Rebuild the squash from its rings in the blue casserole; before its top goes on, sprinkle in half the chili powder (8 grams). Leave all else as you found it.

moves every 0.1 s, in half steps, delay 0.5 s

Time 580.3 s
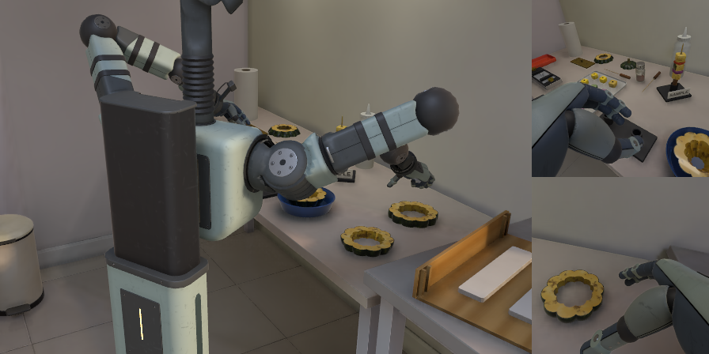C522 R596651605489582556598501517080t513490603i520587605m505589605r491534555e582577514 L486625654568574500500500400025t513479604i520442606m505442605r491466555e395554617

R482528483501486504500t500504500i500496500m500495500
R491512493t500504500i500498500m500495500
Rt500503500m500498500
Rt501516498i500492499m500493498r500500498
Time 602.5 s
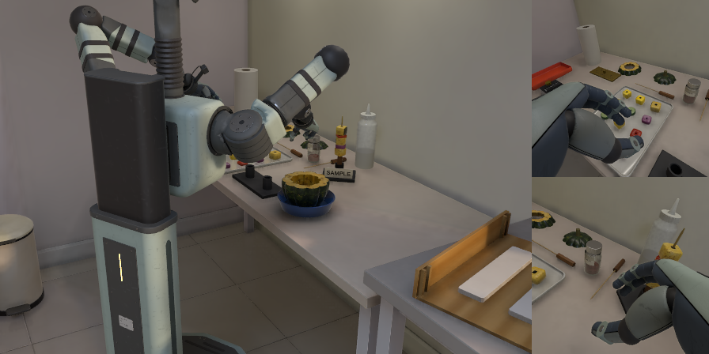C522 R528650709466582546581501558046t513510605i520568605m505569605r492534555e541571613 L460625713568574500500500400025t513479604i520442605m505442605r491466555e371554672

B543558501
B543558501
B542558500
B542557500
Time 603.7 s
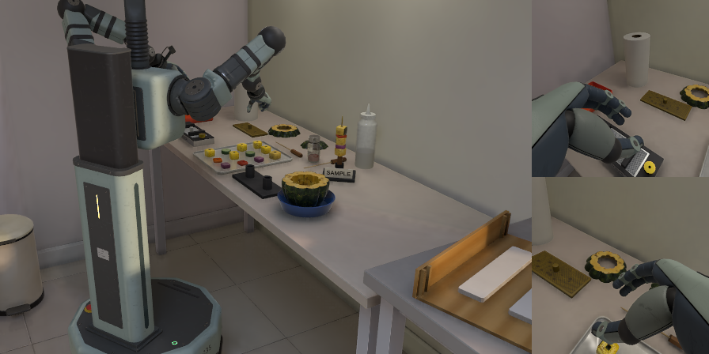C522 R489650799466582546581501558046t513510605i520568605m505569605r492534555e501571707 L421625803568574500500500400025t513479604i520442605m505442605r491466555e331554764

B526535500
B523531500
B521527500
B518524500
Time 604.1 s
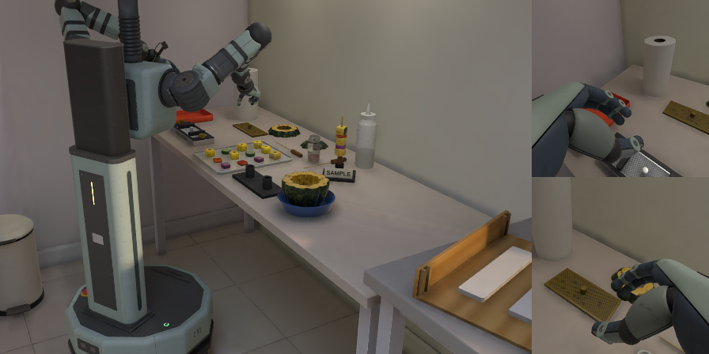C522 R478650822466582546581501559046t513510605i520568605m505569605r492534555e491571730 L411625826568574500501500400025t513479604i520442606m505442605r491466555e320554787

B514520500
B511515500
B508510500
B505506500
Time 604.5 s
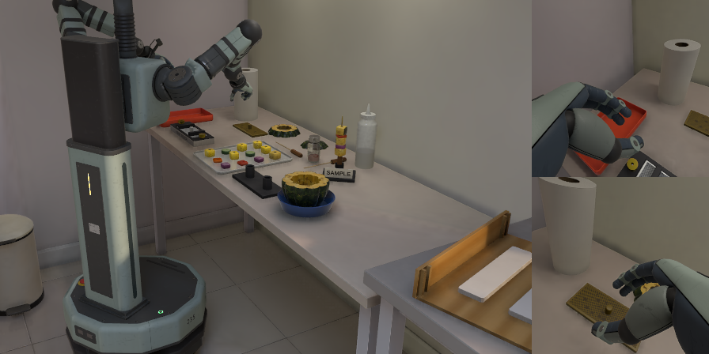C522 R471650838466582546581501559046t513510605i520568605m505569605r492534555e484571746 L404625842568573500501500400025t513479604i520442606m505442605r491466555e314554803

hold
hold
hold
hold
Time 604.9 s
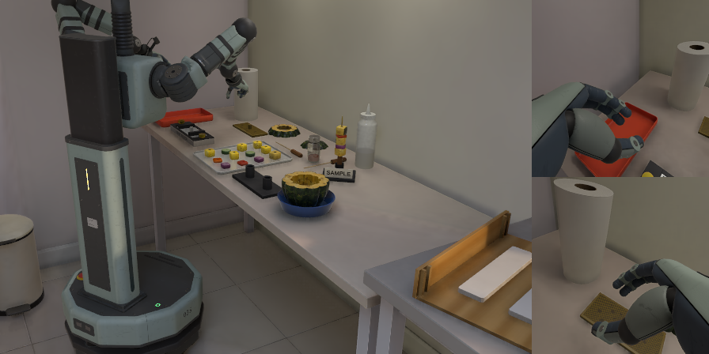C522 R468649846466582546581501559046t513510605i520568605m505569605r492534555e481571754 L400625850568573500501500400025t513479604i520442606m505442605r491466555e310554811

hold
R510502498500504500500
R526508492502510498500
R549514487503518496500
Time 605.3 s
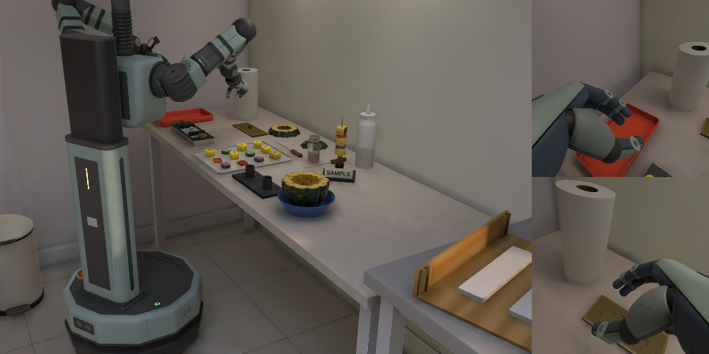C522 R468649847466582546581501559046t513510605i520568605m505569605r492534555e480571755 L400625850568574500501500400025t513479604i520442606m505442605r491466555e310554812

R567522484503526496500
R580528480505532497500
R586530479507534495500
R590528479505536495500
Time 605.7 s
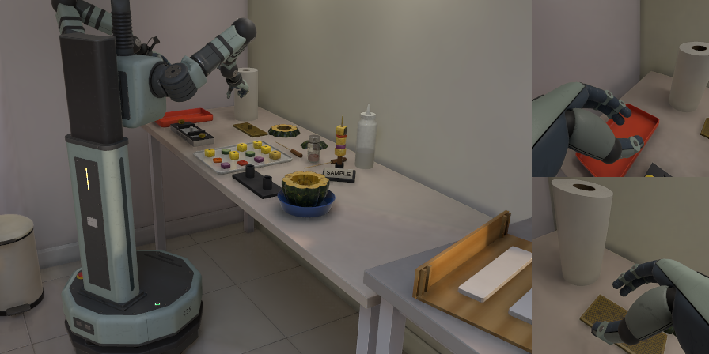C522 R471650846468582547583500556046t513510605i520568605m505569605r492534555e481572755 L400625851568574500501500400025t513479604i520442606m505442605r491466555e310554812

R588530479505536495500
R588530481505536495500
R588530481505536495500
R588530481505536495500
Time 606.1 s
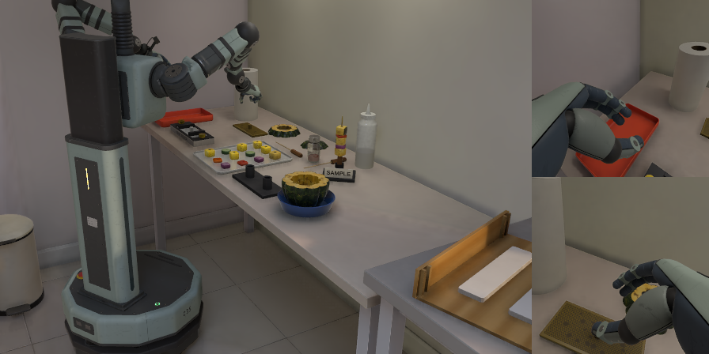C522 R485655843480581555592497539046t513510605i520568605m505569605r492534555e483574754 L400625851568574500501500400025t513479604i520442605m505442605r491466555e310554812

R586530481505536495500
R580528482505532495500
R571524483505528495500
R552516488503522496500
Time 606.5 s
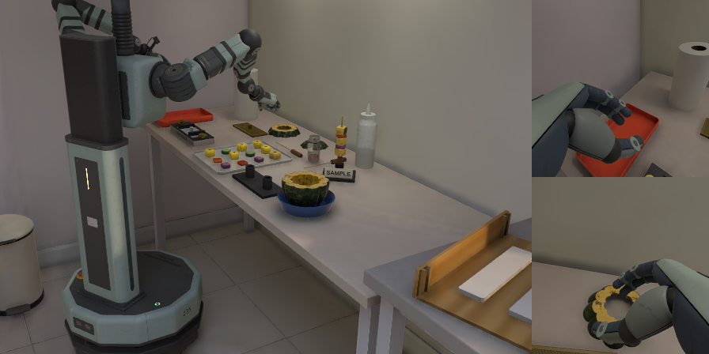C522 R506662839499580560599492512046t513510605i520568605m505569605r492534555e485580756 L400625851568574500501500400025t513479604i520442606m505442605r491466555e310554812

R531508493502514498500
R513502496
hold
R500498498
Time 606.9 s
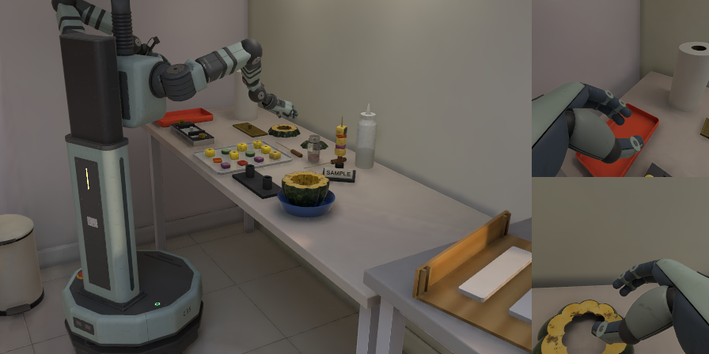C522 R527669835519577561598488484046t513510605i520568605m505569605r492534555e486591761 L400625851568574500501500400025t513479604i520442606m505442605r491466555e310554812

hold
R500500500
R499508504
R500518510
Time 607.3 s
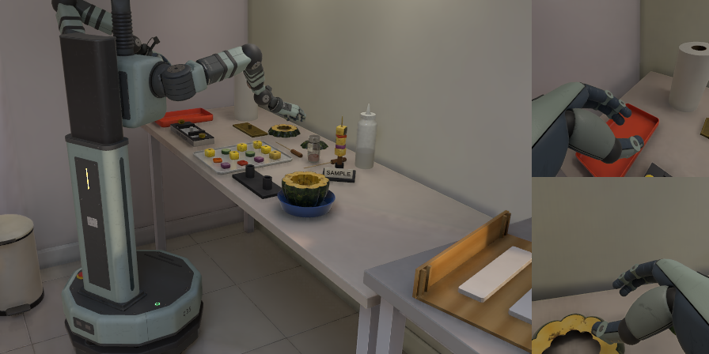C522 R532671834524576560597488478046t513510605i520568605m505569605r492534555e485594762 L400625851568574500501500400025t513479604i520442605m505442605r491466555e310554812

R503532517
R505542519
R504544515500500498500
R501540506t500502500i500498500m500499500
R500530502t500501500i500499500m500500501
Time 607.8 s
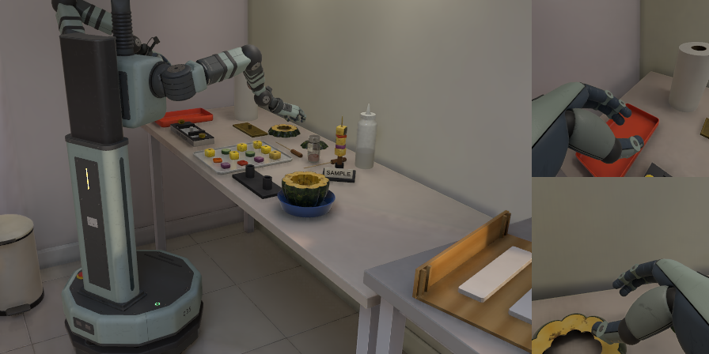C522 R532673836524576561597488478046t513510605i520568605m505569605r492534555e485596763 L400625851568574500501500400025t513479604i520442605m505442605r491466555e310554812

R500520500t500506500i500497500m500498500
R498512498t500501500i500499500m500499500
hold
Rt499506499i500497500m500497499
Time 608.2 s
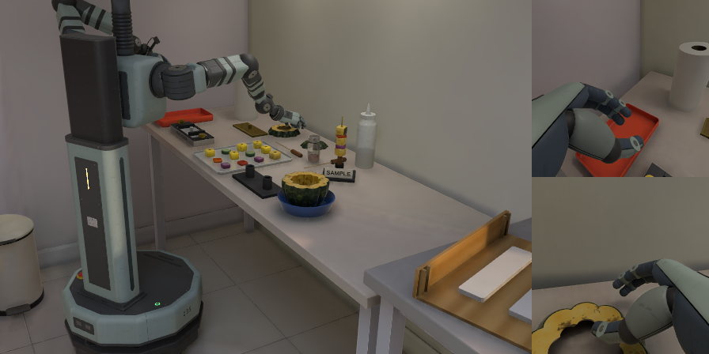C522 R533683839524576560597487478045t513510605i520568605m505569605r492534555e482605767 L400625851568574500501500400025t513479604i520442605m505442605r491466555e310554812

Rt499509499i500495500m500495499r500500497
Rt499513498i500493499m500493499
Rt499512498i499494499m500493499
Rt499512498i499494499m500494499r500500498
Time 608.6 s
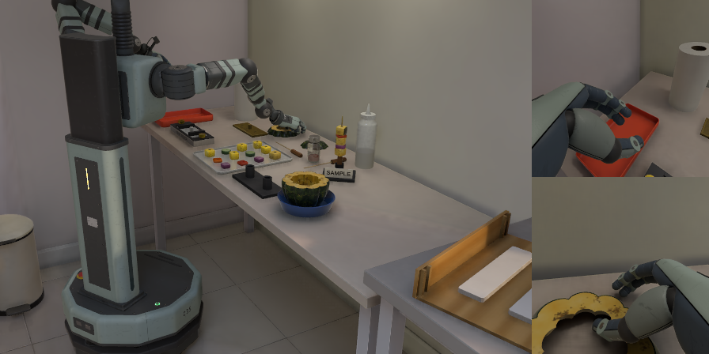C522 R533685840524576561597487478041t514513605i520566605m505567605r492534555e481608768 L400625851568574500501500400025t513479604i520442606m505442605r491466555e310554812

Rt499508499i500496500r500500498
Rm500495499
Rt499508498r500500498
Rt499509498i500496499m500493499r500501498
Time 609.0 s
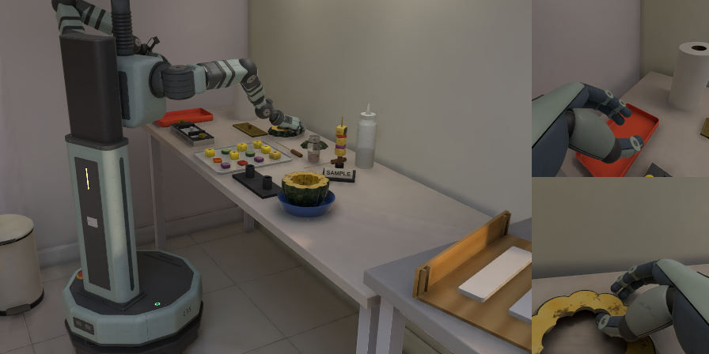C522 R533686840524576561597487478026t514521604i520560604m505561604r492534552e481608768 L400625851568574500501500400025t513479604i520442606m505442605r491466555e310554812

Rt500510498
Ri499495499m500492498r500501498
Rt501511497
R500498498i499495499m499491498
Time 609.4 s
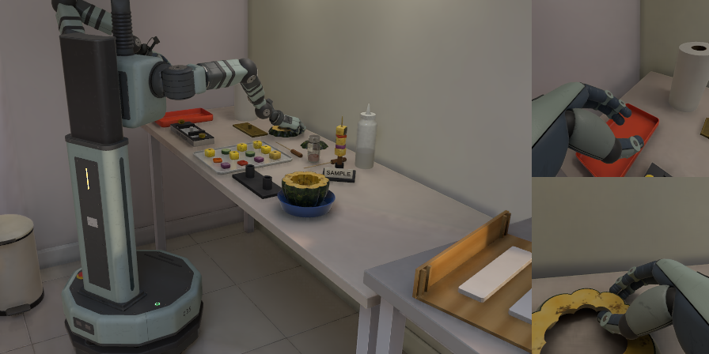C522 R533686840525576560597487478024t514522604i520558605m505561604r492534550e481608768 L400625851568574500501500400025t513479604i520442606m505442605r491466555e310554812

R500488498r500501499
R500474498
R501452494500502500500
R500436484
R501422468502506500500
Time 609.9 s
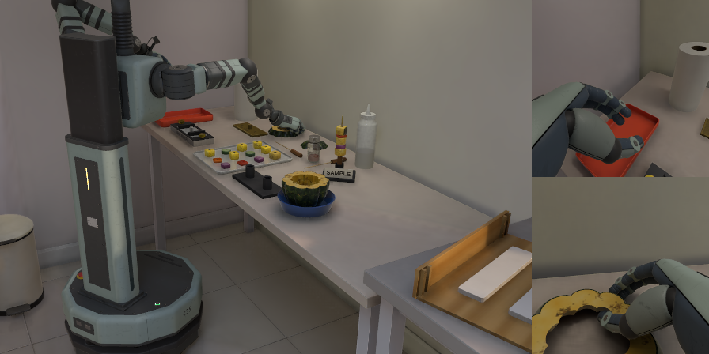C522 R533685840525576560597487478023t514523604i520557605m506561605r492536548e481608768 L400625851568574500501500400025t513479604i520442606m505442605r491466555e310554812

R501416452502508500500
R503416444500508502500e526438449
R503416440500510502500
R503416440500510500500t503512497
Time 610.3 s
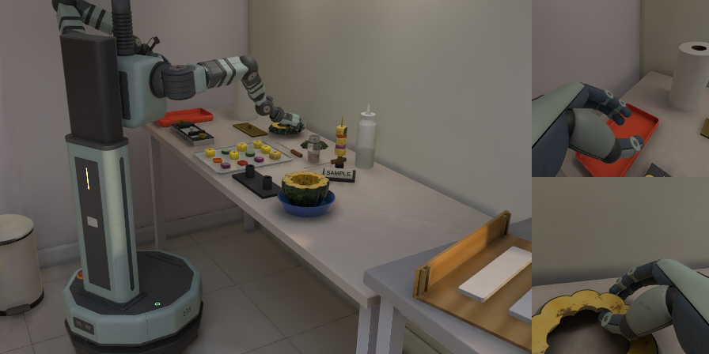C522 R533679839525576560596486477023t513523604i519556605m505560605r492537547e483600766 L400625851568574500501500400025t513479604i520442605m505442605r491466555e310554812

R503416440500510500500
R503416440500510500500
R503416440500510500500
R503416440498510500500
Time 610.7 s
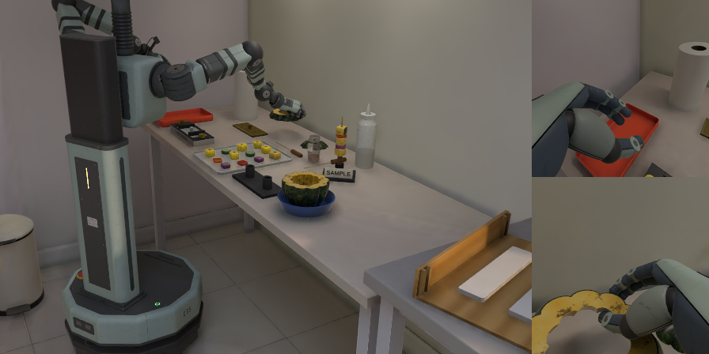C522 R534663830528576559595487472023t513523604i519556605m505560605r492537547e487589758 L400625851568574500501500400025t513479604i520442606m505442605r491466555e310554812

R503418442498510502500e487448453
R502426446500510502500e474442462
R501434452500508500500e475450466
R501452466500506500500e484468475
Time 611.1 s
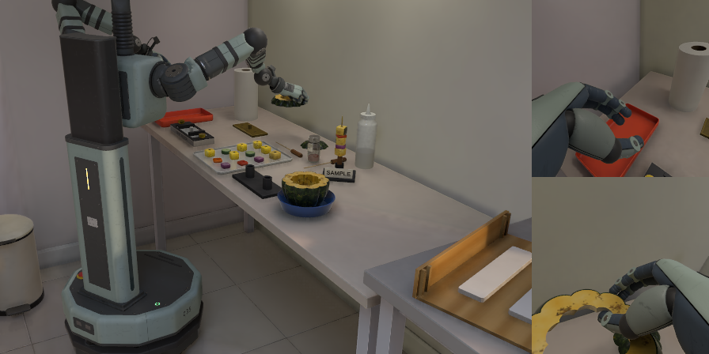C522 R535643815533576557592487464023t514523604i519556605m505560605r492537547e490574742 L400625851568574500501500400025t513479604i520442605m505442605r491466555e310554812

R501470480e488480488
R500486490
hold
hold
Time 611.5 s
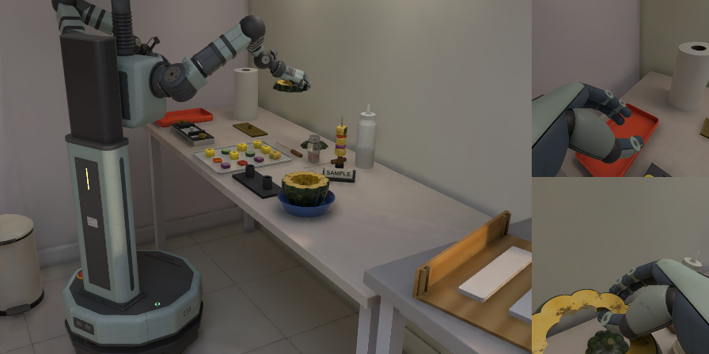C522 R536628804536576554590487458022t514523604i519556605m505560605r492537547e487565734 L400625851568574500501500400025t513479604i520442606m505442605r491466555e310555812

hold
B500500497
Rt503511497m500491497 B500500490
B500500478
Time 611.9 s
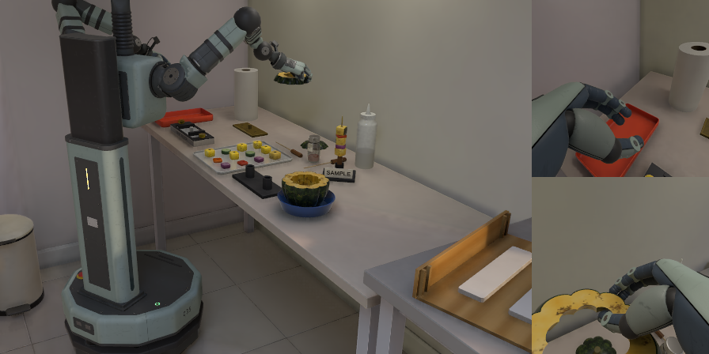C522 R537621799537576553589487456022t514523604i519556605m505560605r492537547e484560730 L400625851568574500501500400025t513479604i520442606m505442605r491466555e310554812

B501501467
B501501457
B501501448
B501501439
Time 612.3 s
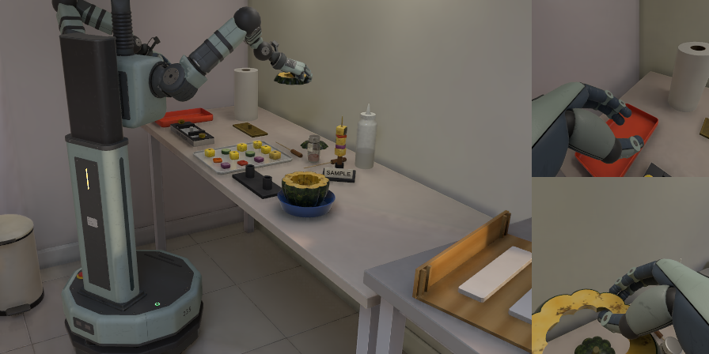C522 R537621796538576552588487455022t514523604i519556605m505560605r492537547e484560728 L402625850568574499499500400025t513479604i520442606m505442605r491466555e311554813

B501501433
B501501428
B501501425
B501501424
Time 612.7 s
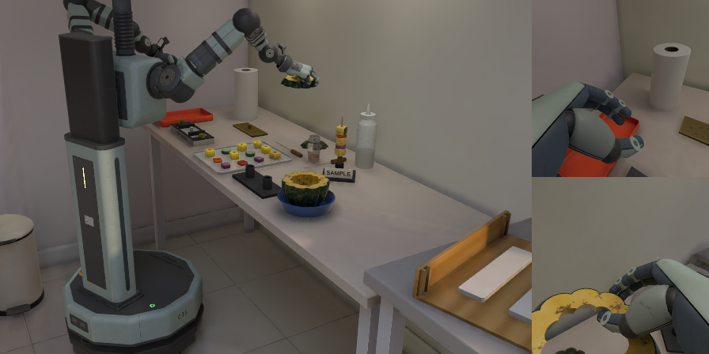C522 R545621776544576547582487444022t515523604i519556605m505560605r492537547e483560715 L417625846567574491487500401025t513479604i520442606m505442605r491466555e322554821

B502501424
B502501426
B501501430
B501501436
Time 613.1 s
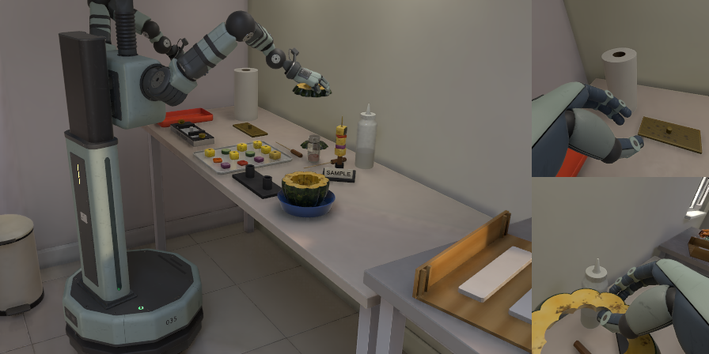C522 R551621738554576536567487427022t515523604i519556605m505560605r492537547e478560692 L442625835563574476465500406025t513479604i520442605m505442605r491466555e344554831

R496496499 B501501442
B501501451
B500501460
B500500471
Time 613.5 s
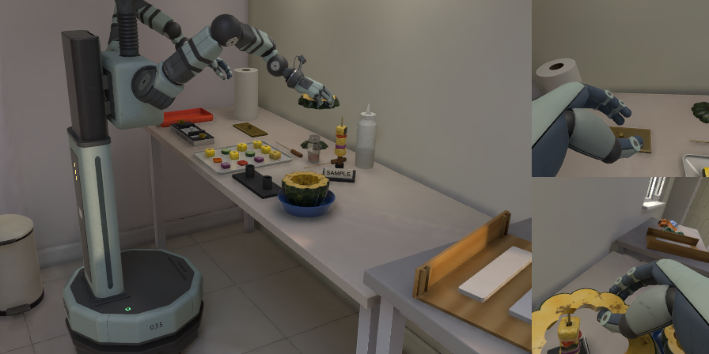C522 R550621698560576523549487414022t515523604i519556605m505560605r492537547e468560670 L465625817556574463445500417025t513479604i520442606m505442605r491466555e369554836

B500500482
B501500493
hold
hold
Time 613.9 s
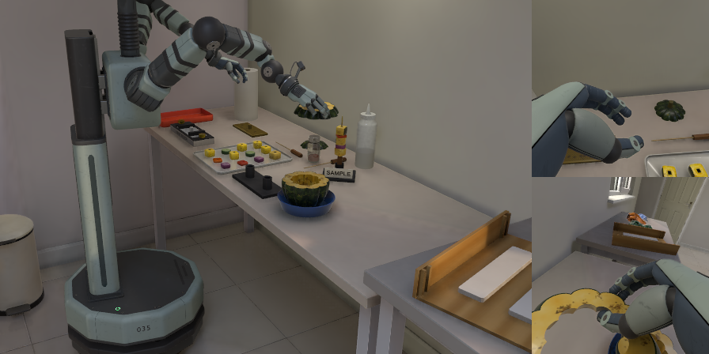C522 R543621674563576514536487408022t515523604i519556605m505560605r492537547e460560659 L477625804550574455433500425025t513479604i520442606m505442605r491466555e383554836

hold
hold
hold
hold
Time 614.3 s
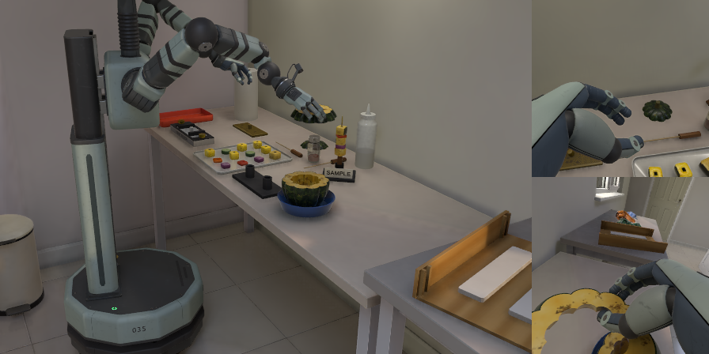C522 R541621666564576511532487406022t515523604i519556605m505560605r492537547e455560654 L481625799548574453430500429025t513479604i520442606m505442605r491466555e390554835

hold
R497506495
R495520491
R493540483
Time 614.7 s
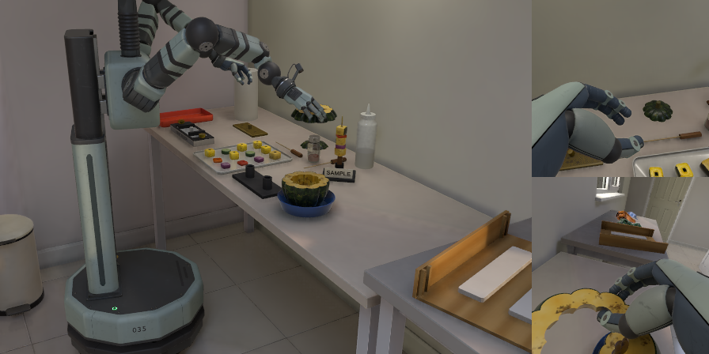C522 R541621666564576511532487406022t515523604i519556605m505560605r492537547e455560654 L481625799548574453430500428025t513479604i520442605m505442605r491466555e389554835

R492556474
R491572468
R489580464500502498500
R489576466
R490564472
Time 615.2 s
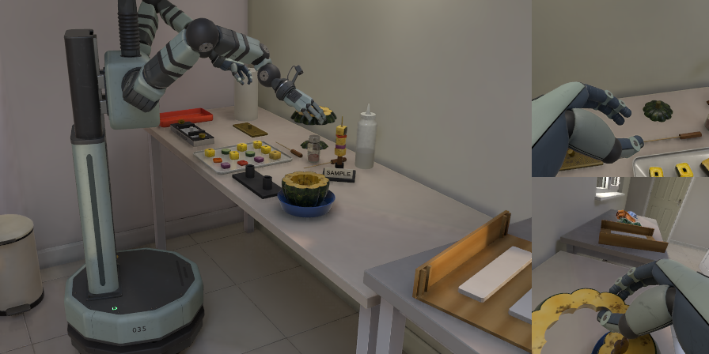C522 R541624665564576511532487406022t515523604i519556605m505560605r492537547e456562653 L481625799548574453430500428025t513479604i520442606m505442605r491466555e389554835

R491544480
R492526487
hold
R498500500
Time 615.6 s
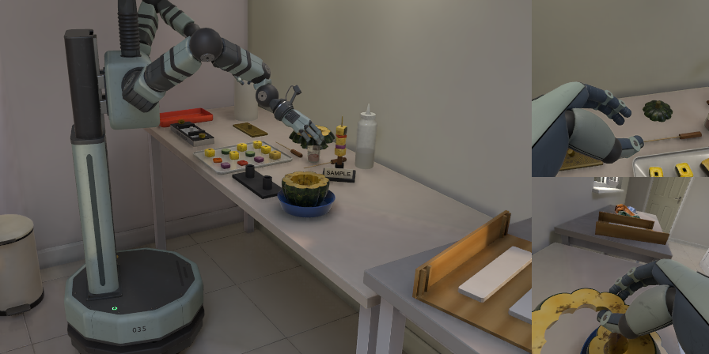C522 R539639659564576511531487406022t515523604i519556605m505560605r492537547e459567650 L481625799548574453430500428025t513479604i520442606m505442605r491466555e389554835

hold
hold
hold
hold
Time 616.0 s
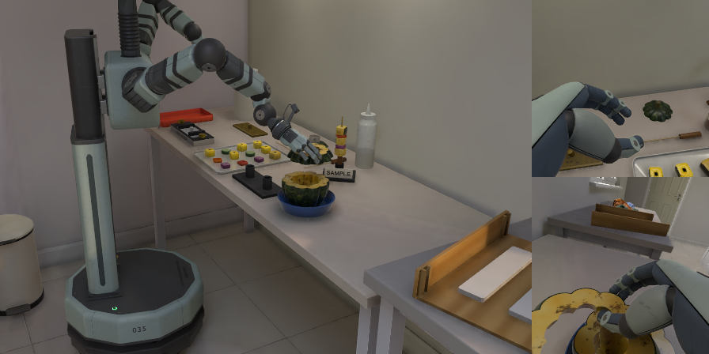C522 R538650654564576510531487406022t515523604i519556605m505560605r492537547e461573647 L481625799548574453430500428025t513479604i520442606m505442605r491466555e389554836

R498496502
R497496504
hold
hold
hold
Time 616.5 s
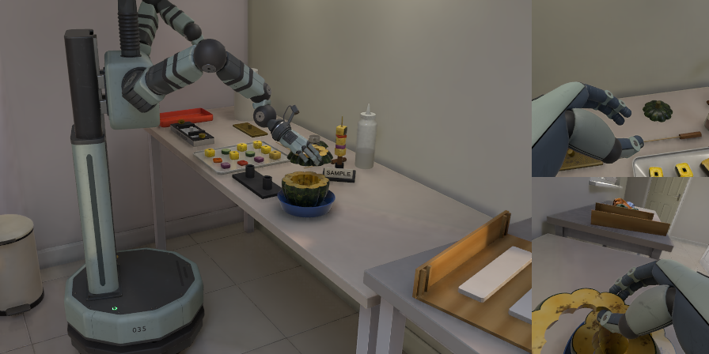C522 R538651654564576510531487406022t515523604i519556605m505560605r492537547e461573647 L481625799548574453430500428025t513479604i520442606m505442605r491466555e389554835

R494498489m500491496
R490502474498500502500
R487506455
R485512443496500501500
R484522447496500501500
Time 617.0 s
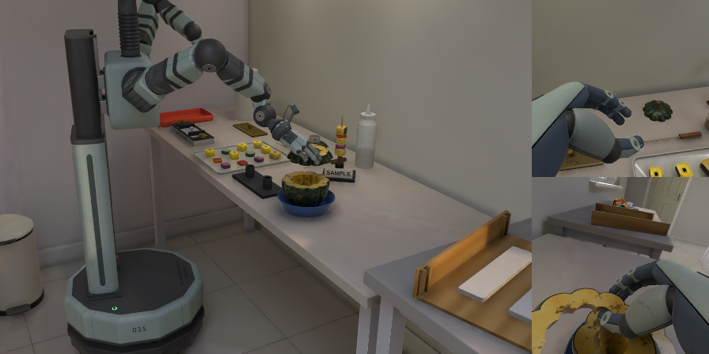C522 R538650654564576510531487406022t515523604i519556605m505560605r492537547e461573647 L481625799548574453430500428025t513479604i520442606m505442605r491466555e389554835

R488530462496500501500e495524477
R493532481e506526489
R495532493
R496526497
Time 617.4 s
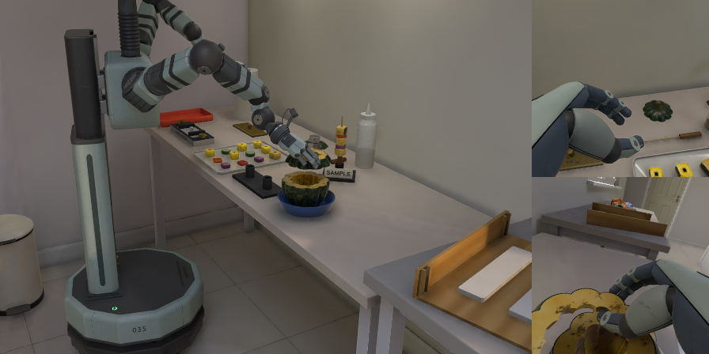C522 R536652645563577509531485406022t515523604i519556605m505559605r492537547e458574640 L481625799548574453430500429025t513479604i520442606m505442605r491466555e389554836

R496518499
R498508502
hold
hold
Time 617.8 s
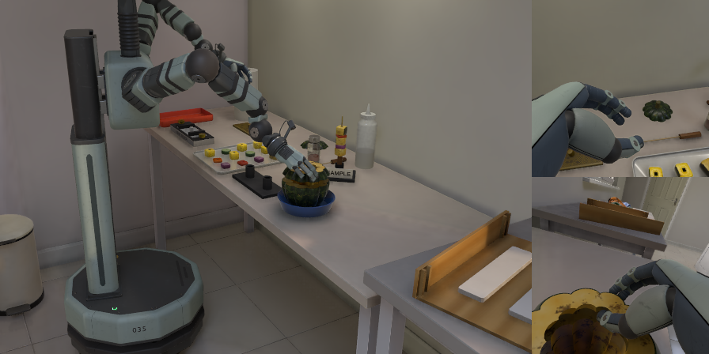C522 R534660639563578507531483407022t515523604i519556605m505559604r492537547e458579637 L481625799548574453430500428025t513479604i520442605m505442605r491466555e390554836

hold
Rt500506499i500498500m500495499
Rt499500500i500499500m500499500
Rt500499500i500501500m500501500
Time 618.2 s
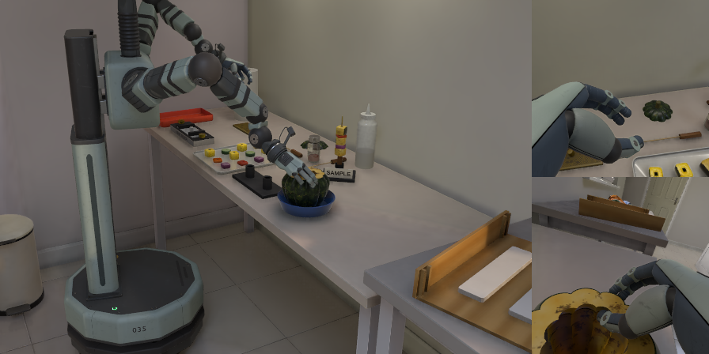C522 R534663639563577507531483407022t515523604i519556605m505559604r492537547e459580637 L481625799548574453430500428025t513479604i520442606m505442605r491466555e390554835

hold
Rt501500500i500502500m500501500
Rt500499500m500501500
Rt500495500i500505500m500505500
Rt499489500i500508500m500508500r500499504
Rt499491500i500508500m500506500
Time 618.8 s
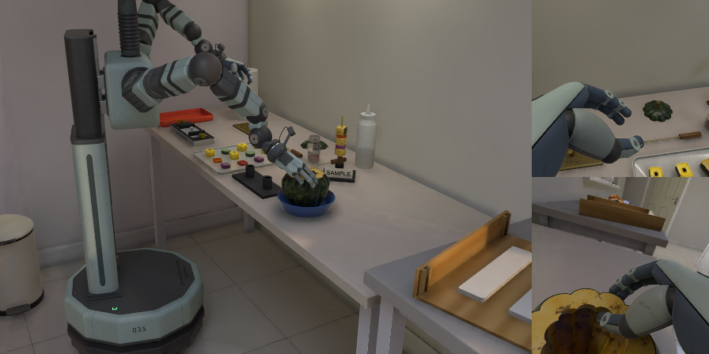C522 R534663639563578507531483407026t515521604i520558605m505561605r492537547e459580637 L481625799548574453430500428025t513479604i520442606m505442605r491466555e390554835

Rt499494500r500499504
Rt499498500r500499504
Ri500501500r500499504
R498494500r500499504
R498486502r500500502
R497472504r500499502
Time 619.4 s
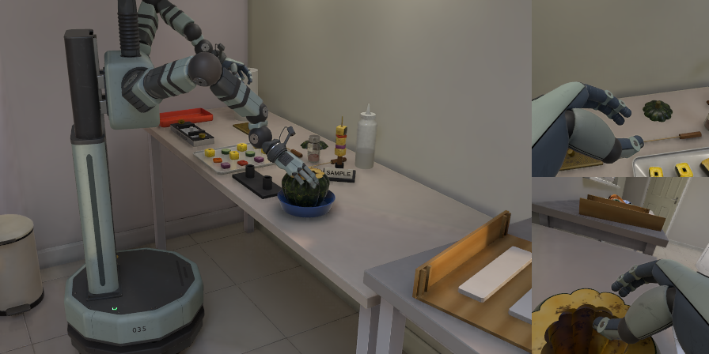C522 R534663639563578507531483407041t514513604i520565605m505568605r492536550e459580637 L481625799548574453430500428025t513479604i520442606m505442605r491466555e390554836

R497460506
R495460505
R495468503
R498478502
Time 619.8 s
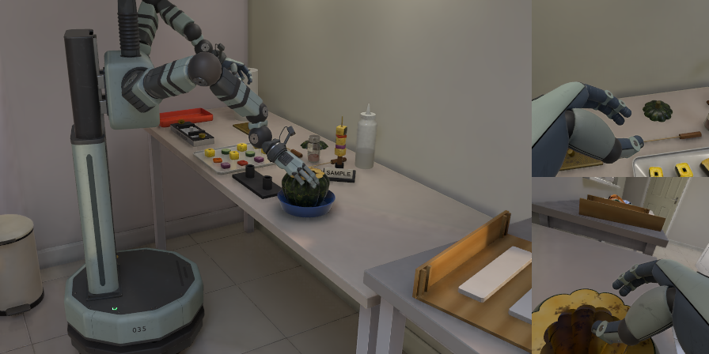C522 R534662639563578507531483407044t513510604i520567605m505568605r492534554e458580637 L481625799548574453430500428025t513479604i520442606m505442605r491466555e390554836

hold
hold
hold
hold
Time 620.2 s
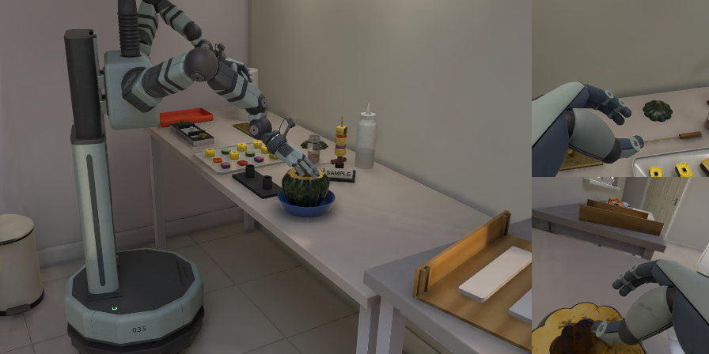C522 R534656640563578507531483407044t513510604i520567605m505568605r492533556e456577637 L481625799548574453430500428025t513479604i520442606m505442605r491466555e390554836

R498498502i500501500
Rt499498500i500504501m500501500
Rt499491501i499510502m500506501r500499511
Rt500484500i499516500m499514501r499507531
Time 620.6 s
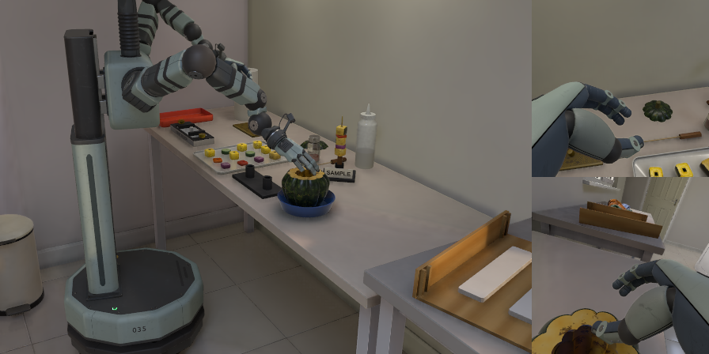C522 R534653640563578507531483407045t513510604i520567605m505568605r492533556e455575637 L481625799548574453430500428025t513479604i520442606m505442605r491466555e390554836

Rt500482499i498515499m498518500r498537545
Rt500487498i499512498m498515499r498552535
Rr499545516
Rr500527501
Rr500513498
hold
Rr500503499
